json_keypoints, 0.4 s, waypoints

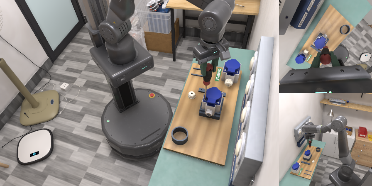R 552 140 1087, 0 0 -100, -18 -98 0, 31. Base. Camera 1000 -320 1750, -60 23 -77, 52 84 -15
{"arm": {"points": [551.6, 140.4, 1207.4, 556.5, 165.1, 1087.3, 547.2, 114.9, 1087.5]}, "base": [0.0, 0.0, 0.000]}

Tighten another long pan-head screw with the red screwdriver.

{"arm": {"points": [552.0, 139.3, 1203.9, 556.1, 148.3, 1083.9, 547.6, 130.2, 1083.9]}, "base": [-0.1, 0.0, 0.000]}
